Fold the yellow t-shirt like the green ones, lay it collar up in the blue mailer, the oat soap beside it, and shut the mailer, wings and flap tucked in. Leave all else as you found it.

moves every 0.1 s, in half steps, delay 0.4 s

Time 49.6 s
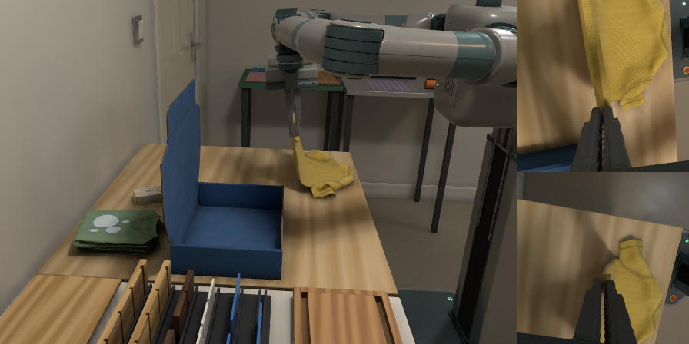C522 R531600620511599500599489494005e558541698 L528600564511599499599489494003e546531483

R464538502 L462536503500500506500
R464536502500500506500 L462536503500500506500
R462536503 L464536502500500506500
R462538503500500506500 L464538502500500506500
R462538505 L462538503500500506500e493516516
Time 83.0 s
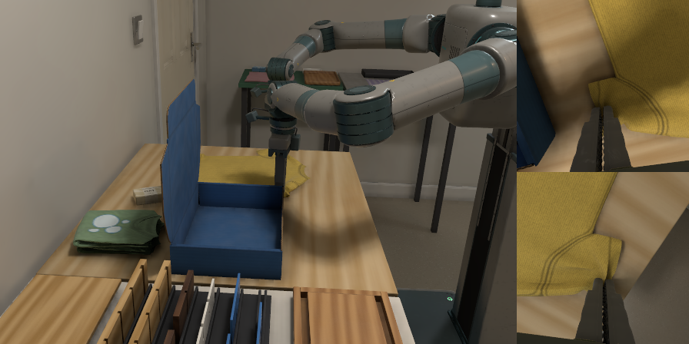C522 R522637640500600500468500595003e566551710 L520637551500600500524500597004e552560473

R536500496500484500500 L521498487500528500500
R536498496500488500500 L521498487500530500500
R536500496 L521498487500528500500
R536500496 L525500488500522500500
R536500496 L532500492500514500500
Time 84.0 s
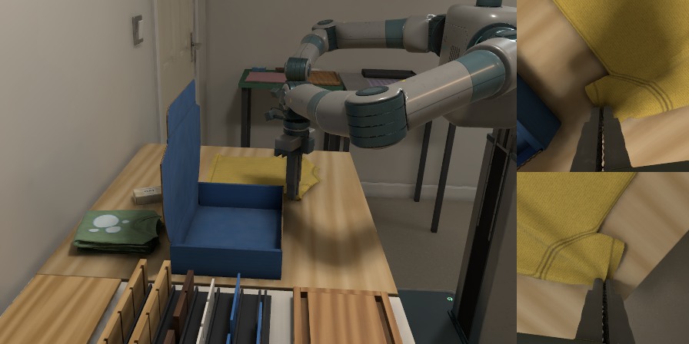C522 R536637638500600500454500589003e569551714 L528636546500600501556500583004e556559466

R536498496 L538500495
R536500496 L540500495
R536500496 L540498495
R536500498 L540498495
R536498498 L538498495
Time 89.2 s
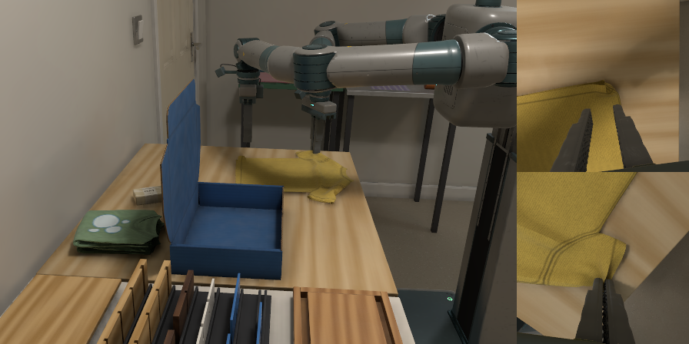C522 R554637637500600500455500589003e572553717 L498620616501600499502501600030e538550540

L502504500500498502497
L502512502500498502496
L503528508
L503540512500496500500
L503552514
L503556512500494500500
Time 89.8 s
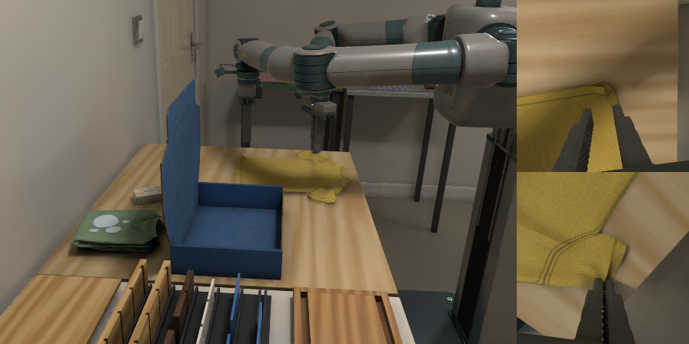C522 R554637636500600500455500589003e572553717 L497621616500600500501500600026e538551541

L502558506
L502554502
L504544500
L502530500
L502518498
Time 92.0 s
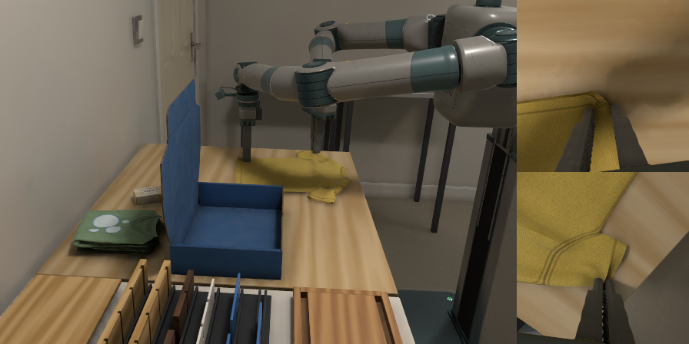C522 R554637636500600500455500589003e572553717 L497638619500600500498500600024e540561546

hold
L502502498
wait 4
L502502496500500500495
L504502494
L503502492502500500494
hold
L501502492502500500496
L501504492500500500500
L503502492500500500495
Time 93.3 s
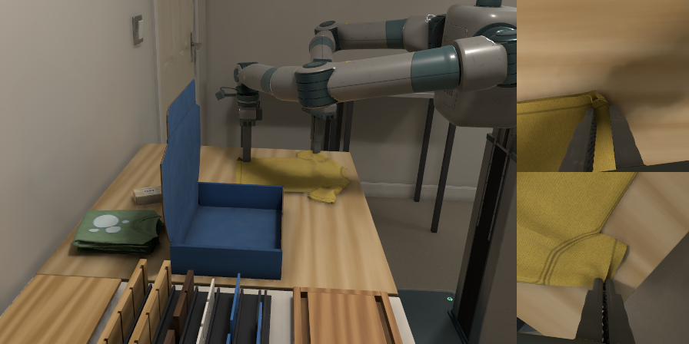C522 R554637636500600500455500589003e572553717 L497638619500600499498501600019e540561546

L503502490500500500495
hold
L502504494
hold
L502504496
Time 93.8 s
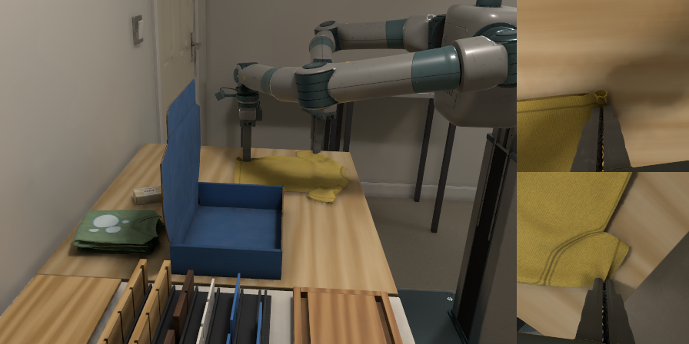C522 R554637636500600500455500589003e572553717 L497638618500600500498500600003e540561544

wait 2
R502496496
R501492492500502500500 L502502494502500500500
R501486486500506500500 L501500492504500500500
R503478480502508500500 L503496490506500500500
R502472474502510500500 L503492488508500501500
R504468468500512500500 L503490488510500501500
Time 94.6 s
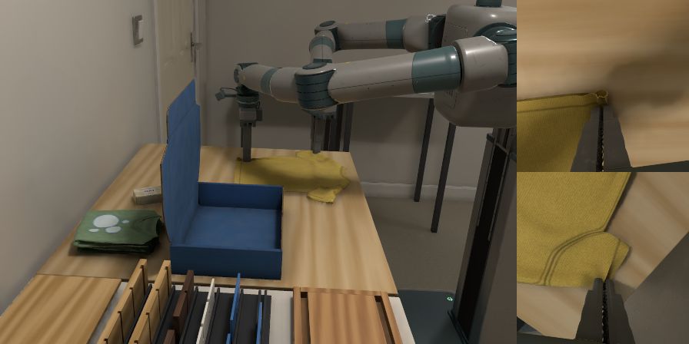C522 R554637636500600500455500589003e572553717 L497638617500600500498500600003e540562543

R502464466500514500500 L503488488512500501500
R502464466500516500500 L503486488512500499500
R502464466500516500500 L503486490512500499500
R504464466500516500500 L501486488512500501500
R504464466500516500500 L501486488512500501500
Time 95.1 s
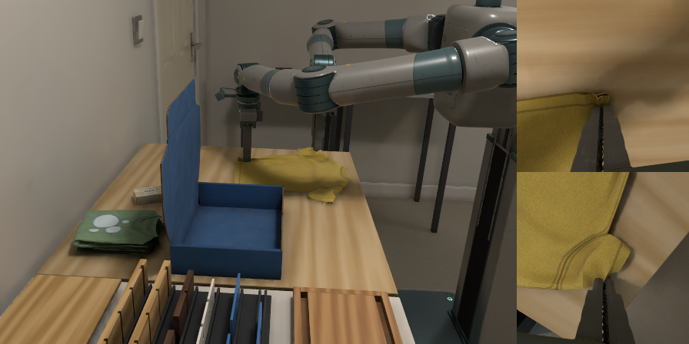C522 R554632632500600500461500592003e569551714 L497637615500600505498495600003e539562538

R504466464500516500500 L501486486514500501500
R501468462500518500500 L503488488516500499500
R501470460500518500500 L503490486518500499500
R501470460500520500500 L503490486518500501500
R503470460500520500500 L501490486518500501500
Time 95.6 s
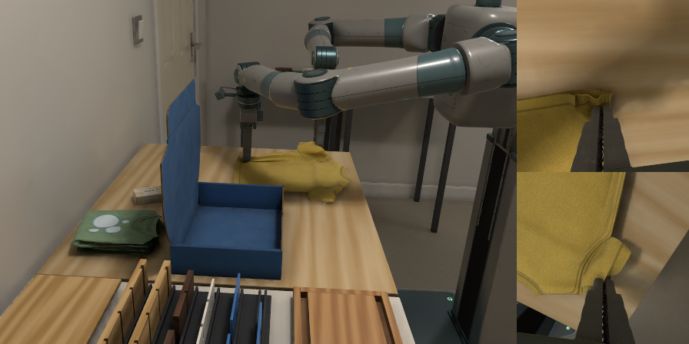C522 R554625625500600500471500596003e565548709 L497635613499599513498487599003e539563530

R503470462500520500500 L503490486518500501500
R503470460500520500500e478482463 L503490486518500501500
R503470462500520500500e480480465 L501490486518500501500
R503472460500520500500e480484465 L501490488518500501500
R503486462500520500500e482496467 L503494488518500499500
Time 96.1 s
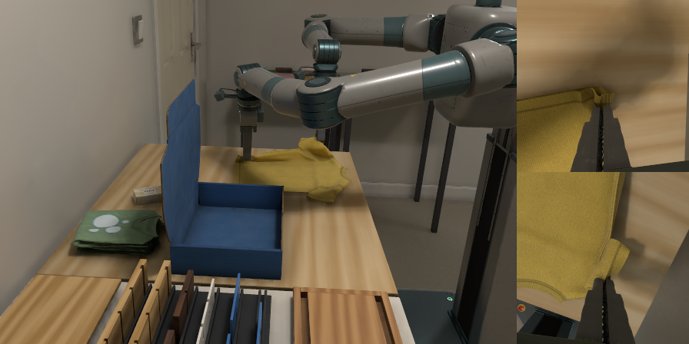C522 R554619618500600500484500599003e560545702 L498633611499597525498475597003e539566520

R503504462500520500500e482508465 L503498488518500501500
R502516464500520500500e484516465 L501498488516500501500
R504522464500520500500e484518463 L501502488516500501500
R504522464500520500500 L501502488516500501500
R504524464500520502500 L503502488516500501500
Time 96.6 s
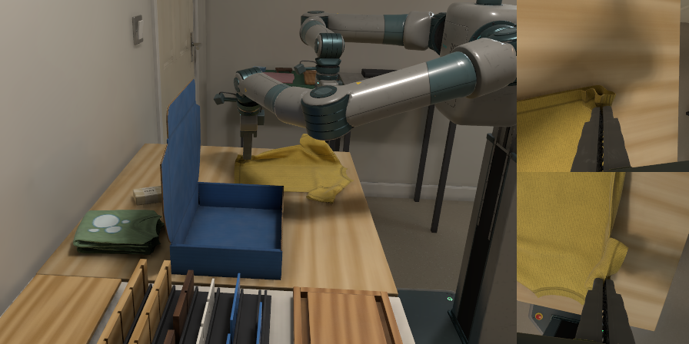C522 R554615610500600500498500600003e556542694 L498632608499593537498463593003e541569511

R501522462500522502500 L503502488516500501500
R503524462498522502500 L503502490516500499500
R502524464498520500500 L501502490516500499500
R502526466498518500500 L503504490514500501500
R502528466500518500500 L501504490512500501500
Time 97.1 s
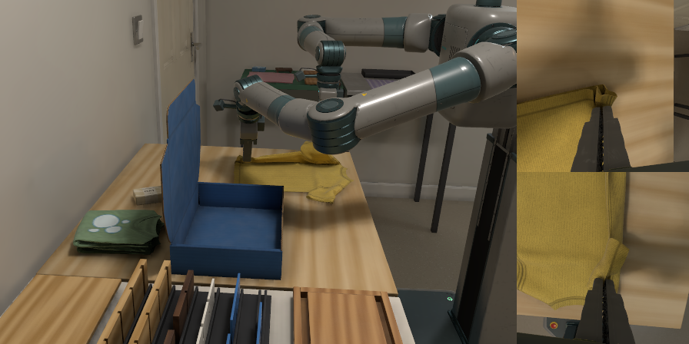C522 R554619603500600501513499599003e552545687 L498632606499588547498453588003e544574503

R504530466500516500500 L501504492510500501500
R504532466500516500500 L503504492510500499500
R504534468500516500500 L503506492510500499500
R504534468500516500500 L501504492510500501500
R502532468500516502500 L501506492508500501500
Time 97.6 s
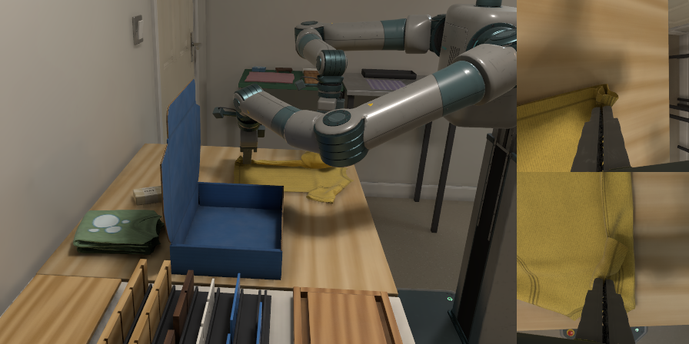C522 R555625595500600500526500597003e550550680 L498633604498583556498444583003e547578496

R502530470500514502500 L502504494508500501500
R502526474498512502500 L504504496508500499500
R503518480498510500500 L504502496
R503512488 L502502498504500500500
R502506494500504500500 Le500498500
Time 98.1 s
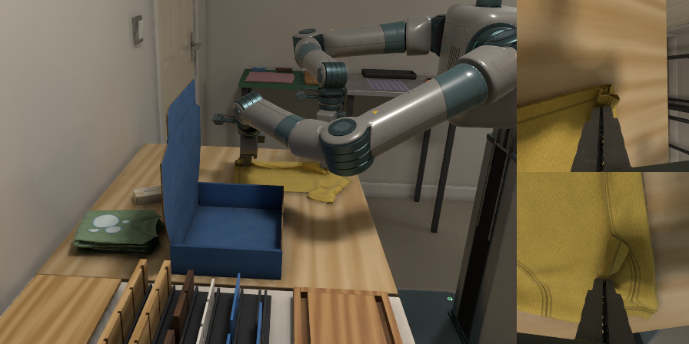C522 R555632588500600501537499593003e549555672 L498635602498579561498439579003e550582493

L502498500
hold
R502500500
hold
hold
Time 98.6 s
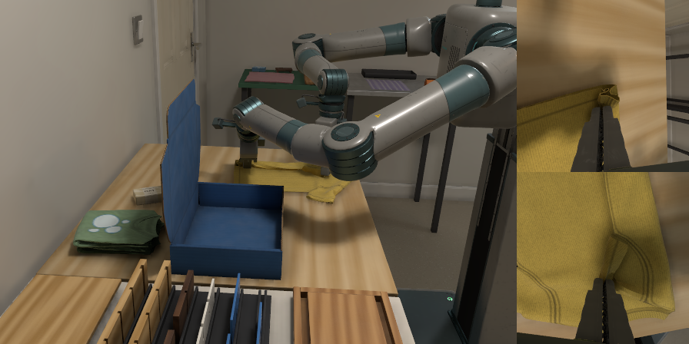C522 R555635585500600500542500591003e548559668 L498635601499577564498436577003e552583491

hold
hold
L502498504
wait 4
R502498500500500500512 L502498502500500500512
hold
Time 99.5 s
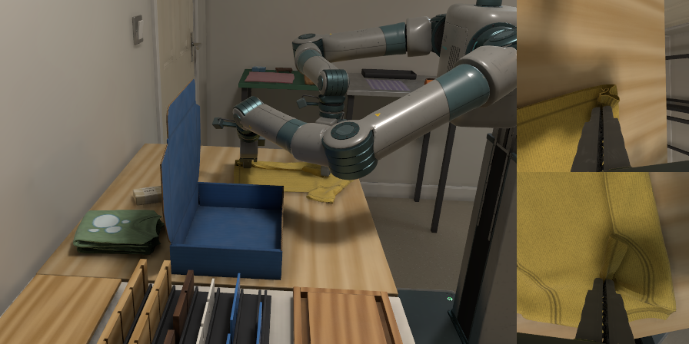C522 R555635585500600501542499591003e548559668 L498635601498577564498436577003e551583491

L502498500
hold
hold
R502498498 L502498498
R502498498500500500507 L502498498500500500505
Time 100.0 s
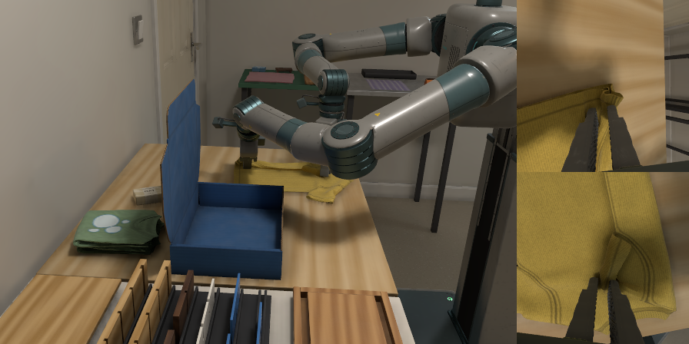C522 R555635585500600501542499591015e548559668 L498635602499577564498436577014e551583491

R502498496 L502496496
R500498496500500500507 L504498494498500500506
R499498492 L503496492
R497496490 L503498488
R497494486 L503496484
R495492484 L503496482
R495492482 L503494482
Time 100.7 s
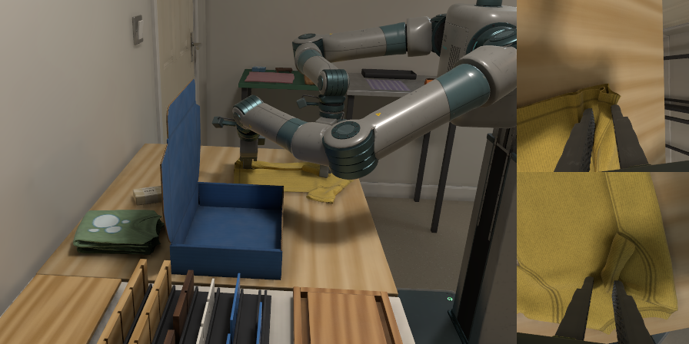C522 R555635584500600501542499591027e548559667 L498634601498577564498436577024e551582491

R495490484 L503490480
R497484486 L505484478496500500500
R499474490 L507476478492500501500
R500464494 L510468475486502501500
R502458498 L512464475482500499500
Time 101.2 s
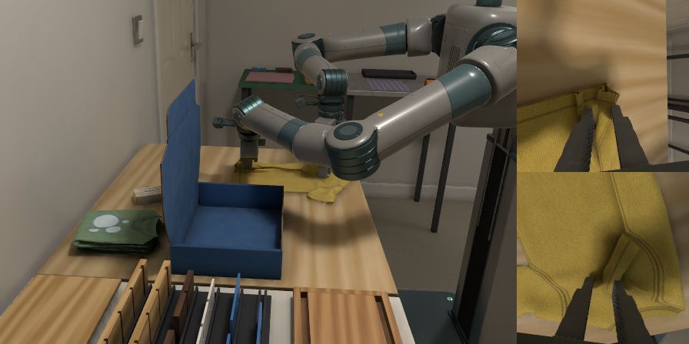C522 R553634581500600501542499591027e547558665 L498634597499577564498436577025e552582488

R502454500 L512460473480500499500
R502452500 L514460473480500499500
R502452500 L512458471480500499500
R502454500 L512460473482500499500
R502458500 L512464475482500499500
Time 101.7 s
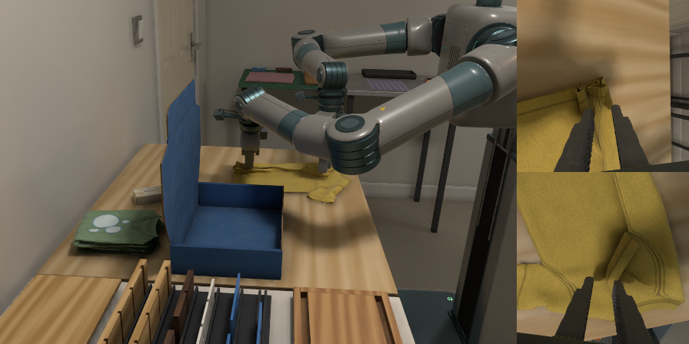C522 R553629579500600501542499591027e547555663 L499629592499582558498442581025e551578485

R504466500 L511470479486500499500
R502474500 L509478487488502501500
L505484492
hold
R502496502
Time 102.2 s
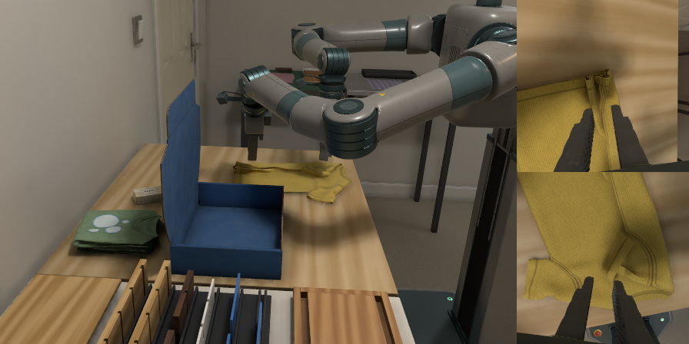C522 R553620579500600501542499591027e546549662 L501621586499588547498453588025e549569484

hold
hold
R502502506498500502500 L502502504496500500503
R503508510496500502495 L500506506492500499508
R503518520494500502500 L499514510482500499500
R504526528494500502495 L495522514474498500505e472476558
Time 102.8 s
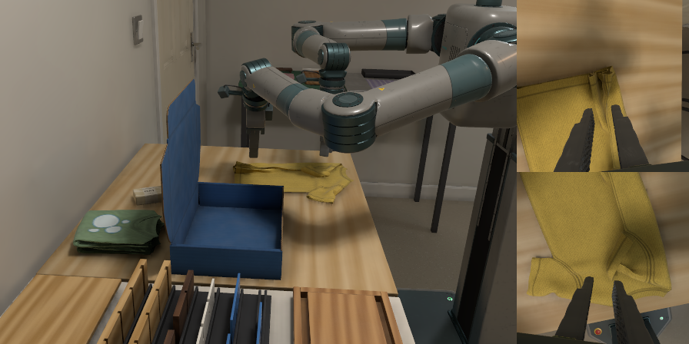C522 R553617579500600501542499591027e546547662 L502619585499590543499457590025e548566484

R502532536492500503500 L495528516468498500500
R503534538490500505495 L495530516464500500505
R503536540490500505500 L495530516464500500500
R503536538490500505497 L495530516464500500503
R502538536492500505500 L495532514466500500500
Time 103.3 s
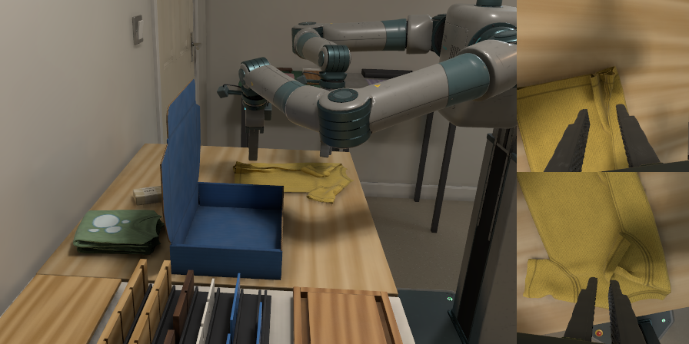C522 R553620581499600498542502591017e547549666 L501621586499593536498464593038e546564489

R504540532492500505500 L495536514470500500500
R503544522 L497540512480500499500
R503546512 L501542508
R502538502 L502538504496500500500
R502528500 L502528502
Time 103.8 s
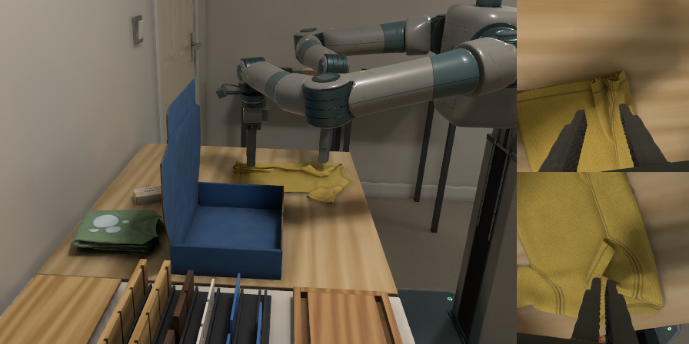C522 R553627589496600492542509590007e550556678 L500628589500599512498488599046e540560505

L502516502
R502506500
hold
hold
hold
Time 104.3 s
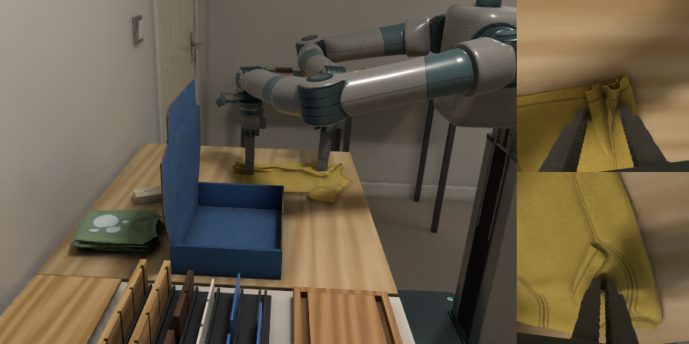C522 R553636591495599490542511590007e553562682 L499636591500600503498497600046e539562514

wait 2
R502500500 L502500500
hold
R502502500
L502500500
R502502498
R502502498 L502500500
L502500500
hold
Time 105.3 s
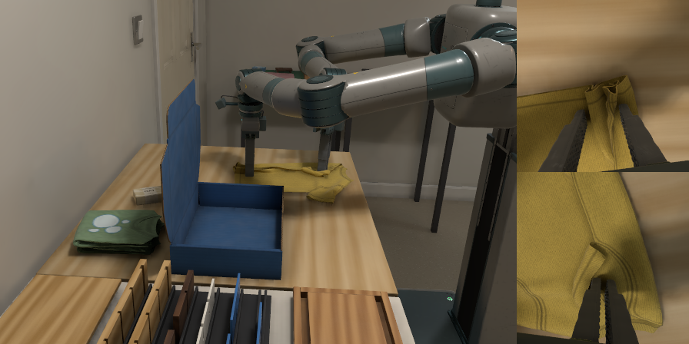C522 R553637591495599490542511590007e553563682 L499637591500600503498497600046e539563514

hold
L502500500
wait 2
R500500498498500500512 L502500500500500500506
R498500494 L502500502
R495500490500500500521 L502500504500500500505
R495500486 L503500508
R495500484500500500512 L501500508500500500505
R495500482 L501500508
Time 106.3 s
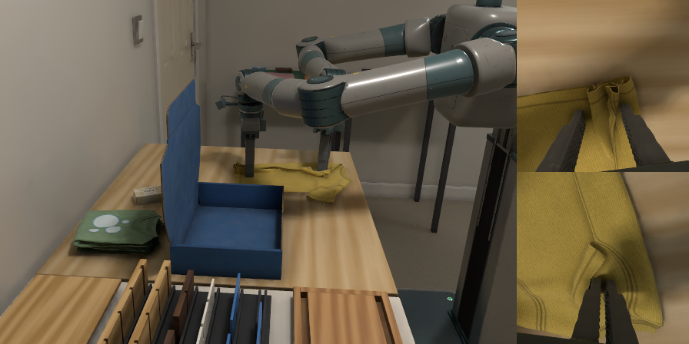C522 R553637591495599490542511590009e553563682 L499638591500600503498497600052e539563514

R495500484498500500511 L501500508500500500505
R495498484 L501500508
R493500484500500500511 L503500508500500502505
R493498482 L503500508
R495500484 L503500508
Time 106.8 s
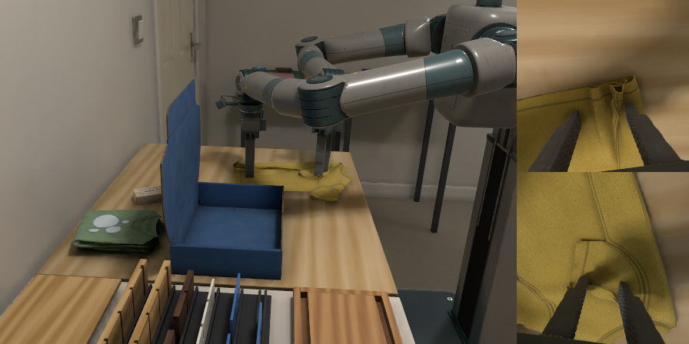C522 R552637589495599490542511590042e552563680 L499638592500600503498497600062e539564515

R497500488 L502500506500500500500
hold
hold
hold
hold
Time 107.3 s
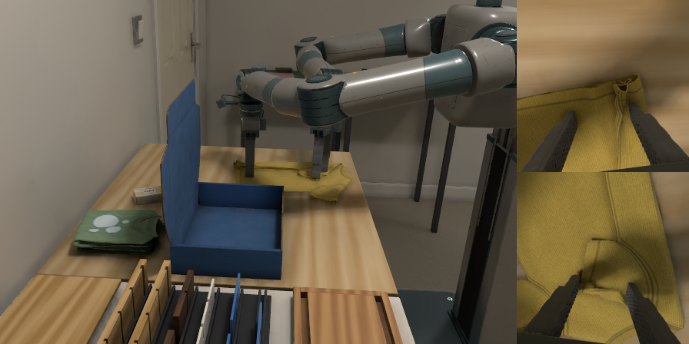C522 R551636586496599490542511590064e551562676 L499638594500600503498497600072e539564517

R502496498 L502496500
R502490498 L502490500
R500482498498500502500 L502478500
R500472498 L502466500500500500497
R500462500 L502456500
R500456500498500500496 L504450498502500500497
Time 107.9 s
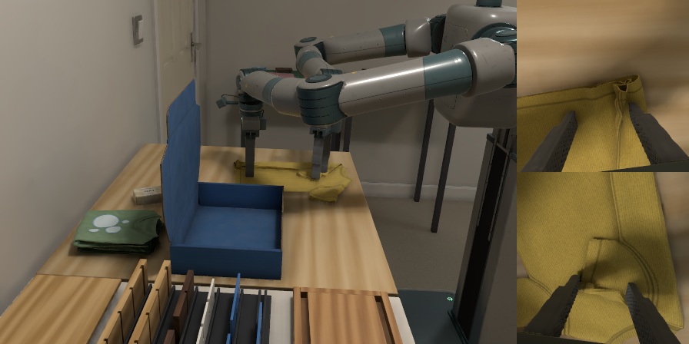C522 R550636585495599490542511590064e551562676 L499637594500600503498497600072e539564517

R492458507500496500500 L513454479500504500500
R485464513504492500495 L521460457500508500495
R477468520506488500500 L530466438498512500500
R474472524508486497495 L535470428498516500495
R470472526508486497500 L537472423498516500500e511484427
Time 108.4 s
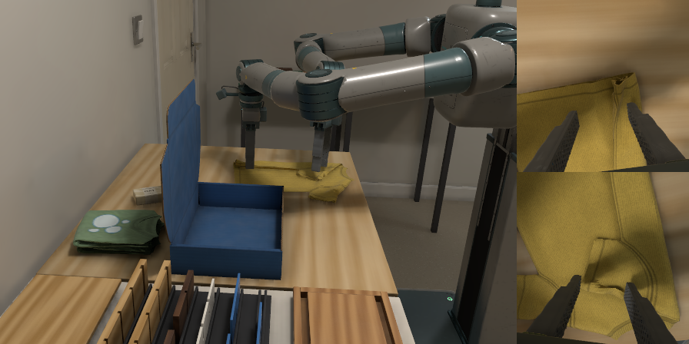C522 R550630585495599489542512590060e550559676 L500630594500600504498496600067e538561517

R470472526508486497496 L537472423498516498495e515480423
R472472526508486497500 L537472423498516498500
R470472526508484497495 L537472423498516498495
R472472528508484497500 L537472423498516500500
R470472524508486497497 L539472423498516500495
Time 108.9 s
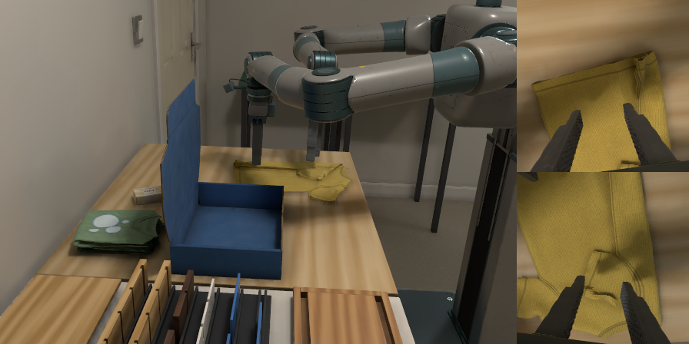C522 R545624589497600493534508594046e550553678 L505624582499600503507497600052e540557504

R460478509506486500500 L539472423498516500500
R451486487506486500500 L539472425496516498496
R440494466504486500500 L544478435498516498500
R433500452502488500495 L551486447498516498500
R428502447500488500500 L559496458498516500500
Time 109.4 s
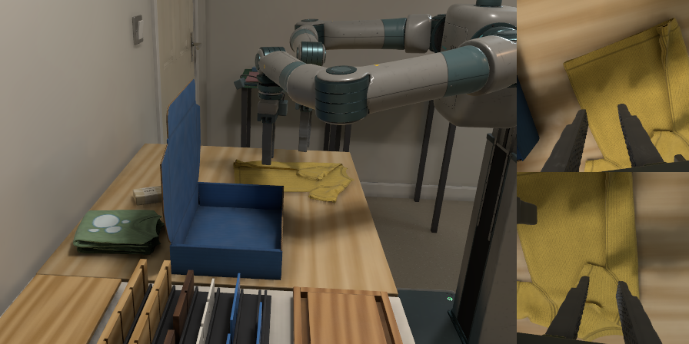C522 R538619594499600498524502597038e550548680 L512619566500600502518498598042e544553488

R430502444500488502500 L566502470498516500494
R430502443500488502500 L571506477500516500500e522502462
R426500441500488502496 L575508485498518500500
R424500437504490498500 L579510489496522502500
R426502439508492495497 L573512483492520505495
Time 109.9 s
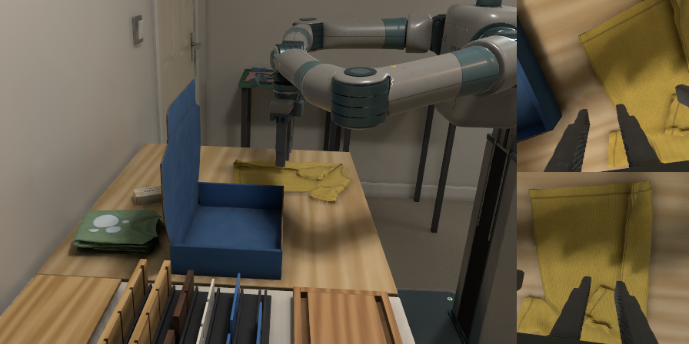C522 R525618587500600500515500599033e547546670 L522616554500600500529500596032e550552475

R428502443504490498500 L571510479496518502500
R430500443502490500500 L571510479498516500500
R434500448500490502500 L565508482498516500500
R443500454500492502500 L559506484498514500497
R456500465500492502500 L545504489498510500500
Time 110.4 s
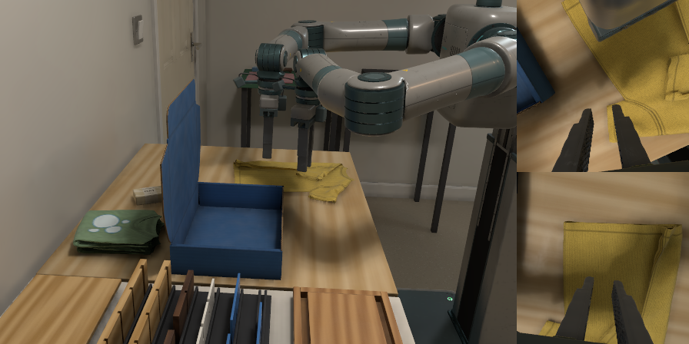C522 R510619575500600499505501600026e545547655 L536618549500600501540499592027e555552467

R470500476 L532502492500506500500
R483500489 L518502497
R494498496 L510500499500502498500
hold
hold
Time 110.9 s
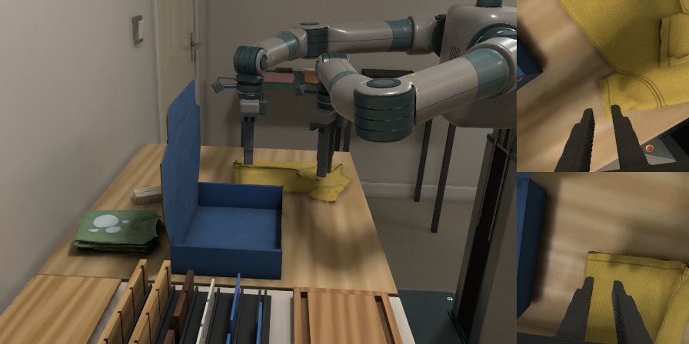C522 R498619565501600499499501600026e545547637 L548619546500600500548500588024e558554462

hold
R504504500 L502504504
R504514496 L504512506500498500500
R505528492 L507528510500494500500
R507540487 L509540511500490502500
R509550487 L511550513500490502500
